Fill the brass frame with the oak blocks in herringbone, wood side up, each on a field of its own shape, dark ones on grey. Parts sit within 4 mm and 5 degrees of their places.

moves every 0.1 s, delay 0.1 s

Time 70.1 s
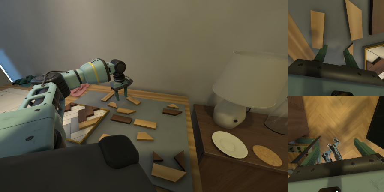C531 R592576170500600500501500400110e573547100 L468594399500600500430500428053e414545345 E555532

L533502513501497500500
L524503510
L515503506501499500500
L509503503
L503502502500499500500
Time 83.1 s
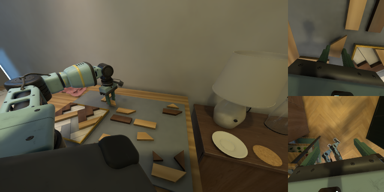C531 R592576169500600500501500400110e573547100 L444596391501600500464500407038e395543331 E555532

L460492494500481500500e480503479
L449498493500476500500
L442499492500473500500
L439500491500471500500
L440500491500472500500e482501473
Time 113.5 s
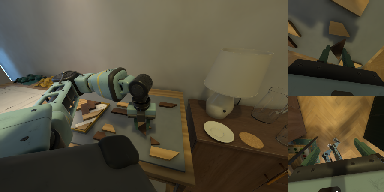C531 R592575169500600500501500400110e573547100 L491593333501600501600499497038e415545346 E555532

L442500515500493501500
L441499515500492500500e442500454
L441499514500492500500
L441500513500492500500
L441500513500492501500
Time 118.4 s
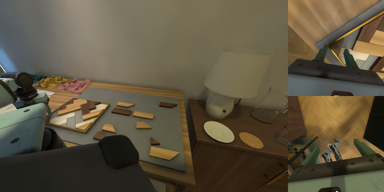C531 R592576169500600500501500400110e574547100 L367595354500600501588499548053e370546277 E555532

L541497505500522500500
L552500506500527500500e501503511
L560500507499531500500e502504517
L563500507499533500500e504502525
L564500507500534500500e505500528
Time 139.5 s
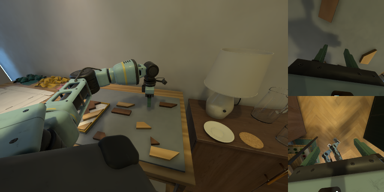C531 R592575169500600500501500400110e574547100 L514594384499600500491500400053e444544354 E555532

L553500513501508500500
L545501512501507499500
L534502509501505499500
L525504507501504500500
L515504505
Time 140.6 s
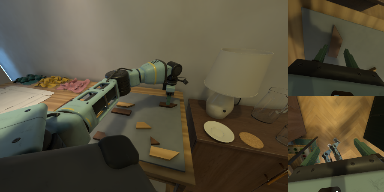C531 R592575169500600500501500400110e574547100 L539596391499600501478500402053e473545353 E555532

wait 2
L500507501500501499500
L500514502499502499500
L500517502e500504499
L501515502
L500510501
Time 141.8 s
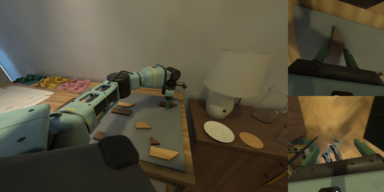C531 R592575169500600500501500400110e573547100 L540604391501600500477500403045e473548353 E555532

L499500500500500500460
L500500500500500500490
L500500500500500500490
L500500500500500500490
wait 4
L500492500
L499484500
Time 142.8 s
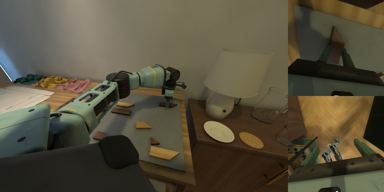C531 R592575169500600500501500400110e573547100 L539603391501600500477500403038e473547353 E555532

L493478498500501500500
L485477496500503500500
L474483492500505500500
L464492489500506500500
L453498487499507500500e446498503
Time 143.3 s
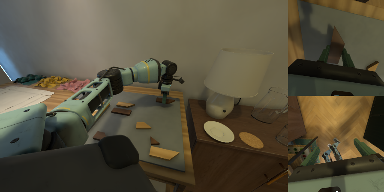C531 R592575169500600500501500400110e573547100 L529593388501600501470501405038e459544355 E555532

L447500485499509500500
L444500484499509500500
L444500483499509501500
L443500483499510501500
L443500483500510500500
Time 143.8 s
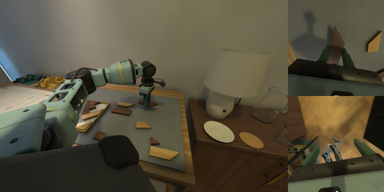C531 R592575169500600500501500400110e573547100 L499593379501600500454501411038e428545351 E555532

L443500483500509500500
L444500484499509500500
L443500484499509501500
L443500484500509501500e453501467
L443500483500509500500e454504461
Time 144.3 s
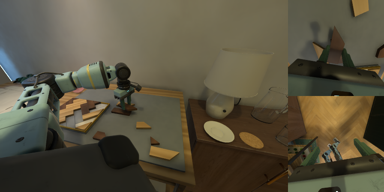C531 R592575169500600500501500400110e573547100 L468593370501600501440501420038e400545335 E555532

L444500483499509500500e460505460
L444500484499509500500e462504456
L444499484500510500500e465504453
L444499483500510500500e471503453
L443500483500509501500e474503450
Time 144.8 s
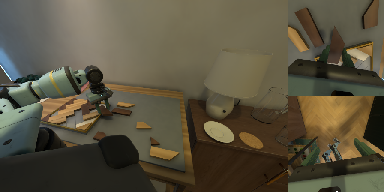C531 R592576170500600500501500400110e574547100 L438594361502600500426501432038e380549311 E555532

L443500484500509501500e479503451
L445499484500509500500e483503452
L451500486500508500500e488502459
L457502488500507500500e492501465
L467502490500506500500e496502476
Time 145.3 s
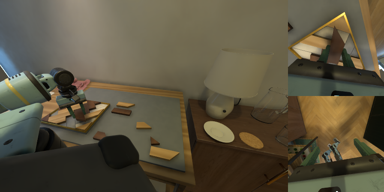C531 R592575169500600500501500400110e574547100 L410594352502600501417502444038e371549286 E555532

L476503493500504501500e497503482
L485504496500502501500
L492503498500501500500
L496502499
hold
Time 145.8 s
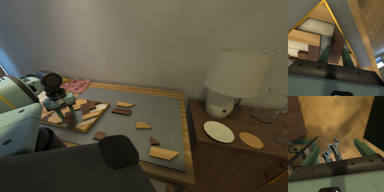C531 R592575169500600500501500400110e574547100 L402595350501600501415501448038e371550280 E555532

hold
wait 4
L500501500
L500503499499501501500
L500504499
L500505500
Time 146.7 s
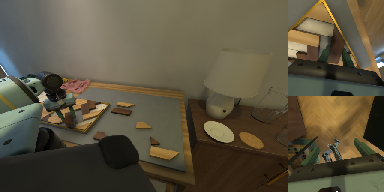C531 R592575169500600500501500400110e574547100 L402597350500600500414500449038e371550281 E555532

L500505500
L500505500
L500506500
L500506500
L499505500
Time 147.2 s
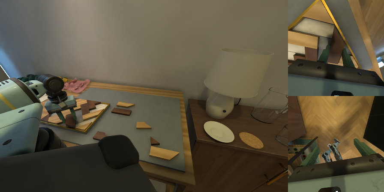C531 R592575169500600500501500400110e573547100 L402600350500600500414500449038e371551280 E555532

L498505499
L498504499
hold
hold
L500500501500500500510
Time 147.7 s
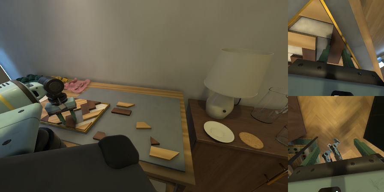C531 R592575169500600500501500400110e573547100 L402601350500600500414500449038e371551280 E555532

L500500501500500500506
L500500500
hold
hold
hold
L500494500
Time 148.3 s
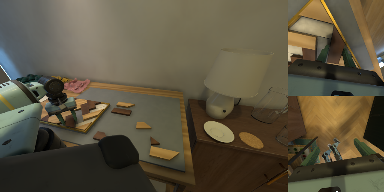C531 R592575169500600500501500400110e573547100 L402601350500600500414500449044e371551280 E555532

L502488500500500500509e500500501
L509484500499498500500
L517483500500497500500
L529489499500495500500
L541496497500493500500
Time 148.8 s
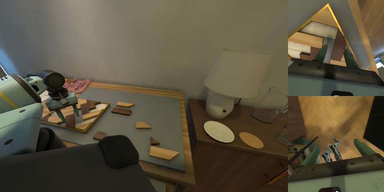C531 R592575169500600500501500400110e574547100 L409594349500600500417500445053e371549284 E555532

L552500495500491500500e505500527
L559500493500489499500e509501535
L562500491500488499500e512499540
L562501487499489500500e515498544
L561500485499489500500e520495547
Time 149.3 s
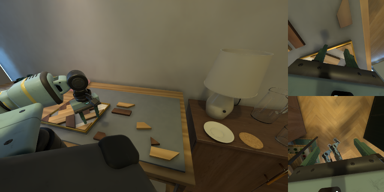C531 R592576170500600500501500400110e574547100 L440595345500600500429500430053e376549303 E555532

L561500484500488500500e527495551
L561500481500488500500e533498553
L560500479500488499500
L559501477500488499500
L558500475500488499500
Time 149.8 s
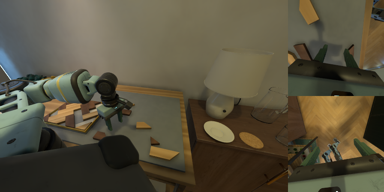C531 R592575169500600500501500400110e574547100 L473594335500600500446500416053e396545332 E555532

L557500473500489499500
L556500471499489500500
L555500469499488500500
L554500469500488499500e573496525
L547500471500490499500
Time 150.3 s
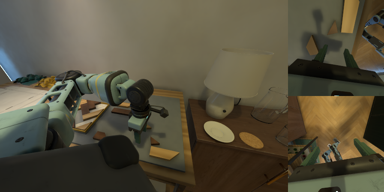C531 R592575169500600500501500400110e574547100 L502594319500600500465500406053e433545352 E555532

L540500474500492500500
L530503479500493500500
L522504484500495499500
L513504490500497499500
L507503495
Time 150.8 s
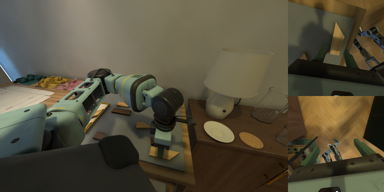C531 R592575169500600500501500400110e573547100 L518595309501600500476500403053e456545355 E555532

L503502498
L501501499
hold
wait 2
L500506501
L499513502500499501500
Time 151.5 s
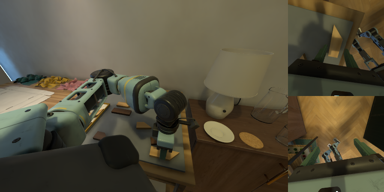C531 R592575169500600500501500400110e573547100 L519596308501600500476500403053e457545355 E555532

L499516501
L500514501500500500500
L499510500
L499505500e499499500
L500502500
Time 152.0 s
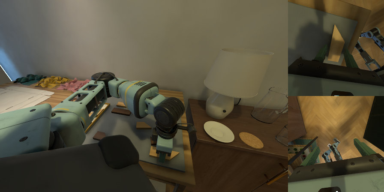C531 R592575169500600500501500400110e573547100 L518603309500600500476500403053e457548355 E555532

hold
hold
L500500500500500500460
L500500500500500500460
L500500500500500500460
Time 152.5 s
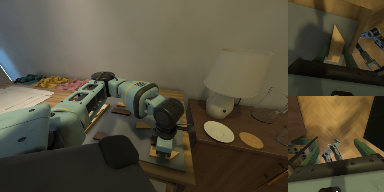C531 R592575169500600500501500400110e573547100 L518603309500600500476500403039e457548355 E555532

L500500500500500500490
L500500500500500500490
L500500500500500500490
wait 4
L500492500
L499484501
L494478504500498500500
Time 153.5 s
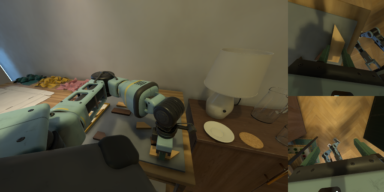C531 R592575169500600500501500400110e573547100 L518600309500600500476500403038e456546355 E555532

L487477508500496500500
L477483514500494500500
L468491520500492500500
L459497526500490500500
L453499528500489500500
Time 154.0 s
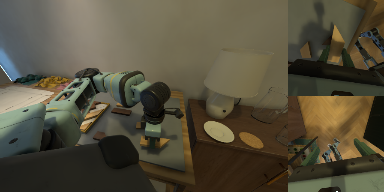C531 R592575169500600500501500400110e573547100 L504592318501600500489500401038e436544353 E555532

L449500528500488501500
L448500527500487501500
L448500526500487500500
L446500525500487500500e439504457
L446500523500488501500e448506455
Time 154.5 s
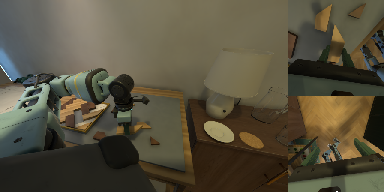C531 R592575169500600500501500400110e573547100 L476592332501600500513500401038e399545335 E555532

L446500522500488501500e453507452
L446500521500487501500e461504452
L445500520500487501500e467504452
L444499519500488500500e471503451
L445500517501488500500e477503454
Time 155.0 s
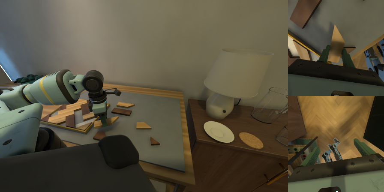C531 R592576169500600500501500400110e573547100 L446593343501600499535499406038e379548308 E555532

L450500514501489501500e485504463
L458501511500490501500
L468501508500493501500
L476503505500495501500
L485504503500497500500
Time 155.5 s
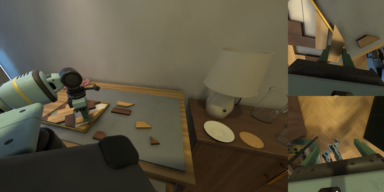C531 R591574169500600500501500400110e574547100 L425593348500600499550499413038e373548293 E555532

L491503502500498500500
L496502502
hold
hold
hold
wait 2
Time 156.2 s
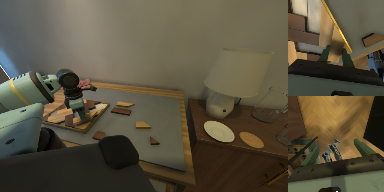C531 R591575169500600500501500400110e574546100 L423594349500600499551499414038e372548292 E555532

hold
L500501500
L499503499
L498505499501500500500
L499506499
L500505500e500504500
L500505500e500505500
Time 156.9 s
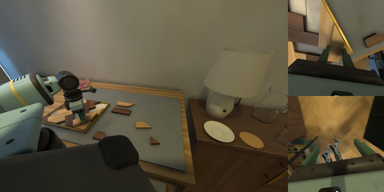C531 R592575169500600500501500400110e574547100 L422597348500600500551500414038e372550291 E555532

L500506500
L500505500
L500502500
hold
hold
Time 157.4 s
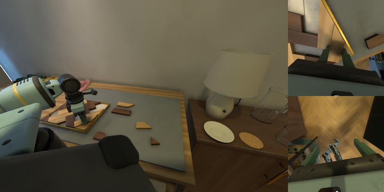C531 R592575169500600500501500400110e573547100 L422599348500600500551500414038e372550290 E555532

L500500500500500500510
L500500500500500500506
hold
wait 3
L500494500
L500489500
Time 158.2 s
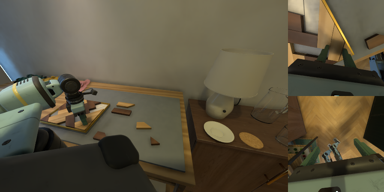C531 R592575169500600500501500400110e574547100 L422599348500600500551500414044e372550290 E555532

L500487500
L501487500
L500491500
L500496500
L500498500
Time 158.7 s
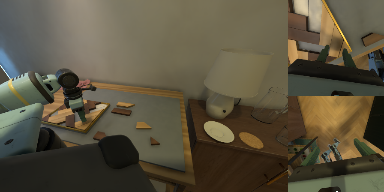C531 R592575169500600500501500400110e573547100 L422593348500600500551500414044e372549291 E555532

hold
hold
hold
B498503501
B492509502
B484517503
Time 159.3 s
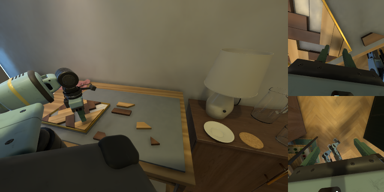C531 R592576170500600500501500400110e572547100 L422592348500600500551500414044e371548291 E555532

B478523505
B476525506
B480521505
B487513503
hold
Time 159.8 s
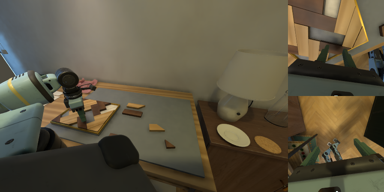C531 R592575169500600500501500400110e574547099 L423593348501600500551500414044e373549291 E555532

hold
hold
hold
hold
hold
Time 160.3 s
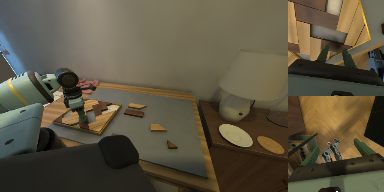C531 R592575169500600500501500400110e574547100 L423592348500600500551500414044e372549291 E555532

hold
L508500499500501500509
L517500499500503500500
L528500498500505500500
L539500498500506500500e510500530
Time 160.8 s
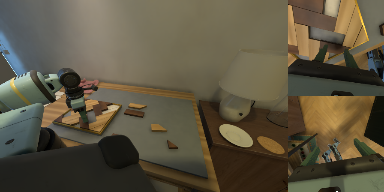C531 R592575169500600500501500400110e574547100 L428592348500600500549500413053e374548296 E555532

L550501497500508500500e514500539
L557502497500510500500e522497548
L560502496500510500500e528497552
L560501495500510499500e534496551
L561501495500510499500e539497551
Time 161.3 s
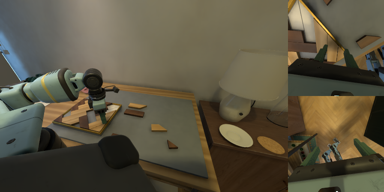C531 R592576170500600500501500400110e574547100 L456593346500600501534501406053e387546322 E555532

L560502495499510500500
L561501497500510500500
L560502496500510499500
L560502495500510499500
L558501495500510500500
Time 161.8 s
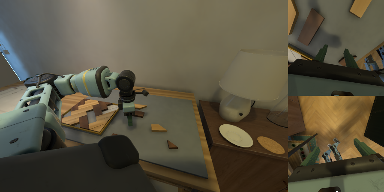C531 R592576169500600500501500400110e573547100 L489594344500600500515500401053e415545346 E555532

L552501496500509500500
L545501497500507499500
L535502498500506499500e535498509
L525504498500505499500
L515504499
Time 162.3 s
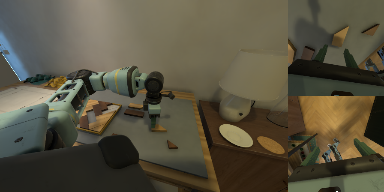C531 R592576169500600500501500400110e573547100 L513595343500600500501500400053e438545354 E555532

L508504499500501500500
L504502500
hold
hold
L500500500
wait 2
L500506499500501500500
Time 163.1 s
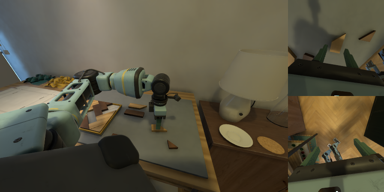C531 R592576169500600500501500400110e573547100 L517596343500600500499500400053e441545354 E555532

L501512499
L501515499
L501515500
L500510500
L500505500
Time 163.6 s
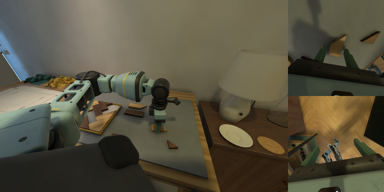C531 R592576169500600500501500400110e573547100 L517603342500600499498500400053e441548354 E555532

hold
hold
L500500500500501500460
L500500500500501500460
L500500500500500500460
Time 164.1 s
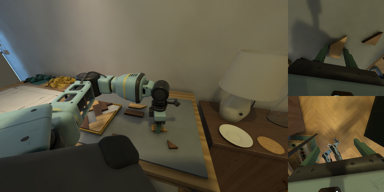C531 R592576169500600500501500400110e573547100 L517603342501600500498500400039e441548354 E555532

L500500500500500500490
L500500500500500500490
L500500500500500500490
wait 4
L500492500
L499484501
L494478504500498500500
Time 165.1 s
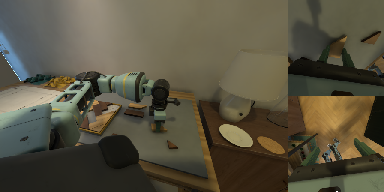C531 R592576169500600500501500400110e573547100 L517600342501600500498500400038e441547354 E555532

L487477508500496500500
L476484515500494500500
L467491521500493500500
L458497526500491500500
L452500530500489500500
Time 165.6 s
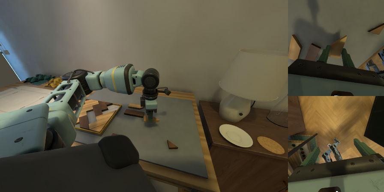C531 R592576169500600500501500400110e573547100 L502593351501600500509500400038e426545350 E555532

L449500532500488500500
L449500531500488501500
L449500531500488501500
L450500532500489500500e468501480
L449500532501489500500e471504480
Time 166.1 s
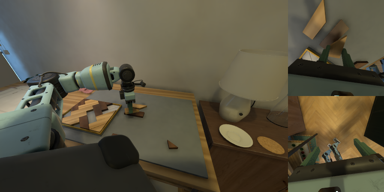C531 R592575169500600500501500400110e573547100 L475592368501600499531499405038e404545339 E555532

L450500530501489501500
L455500527500490501500
L462501524500491500500
L471502518501493500500
L479503513501495500500
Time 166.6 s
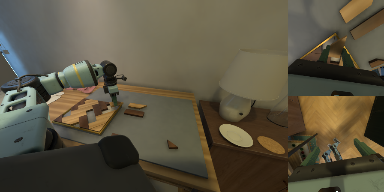C531 R592575169500600500501500400110e574547100 L452593382501600500547499412038e395545331 E555532

L487503508500497501500
L493503505500498501500
L497502502
L498501501
hold
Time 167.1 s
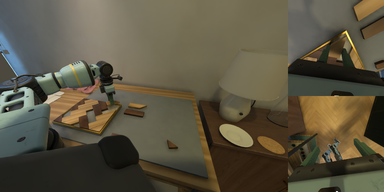C531 R592575169500600500501500400110e573547100 L448594384500600500551500414038e394544330 E555532

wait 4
L501501500
L501503501
L501505501500501499500e500505501
L500505500e500504500
L500505500500500500500
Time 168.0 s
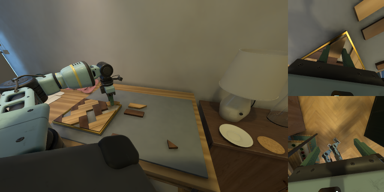C531 R592575169500600500501500400110e573547100 L448596385501600500550500413038e394546330 E555532

L500506499
L500505500
L499504501
L499503501
hold
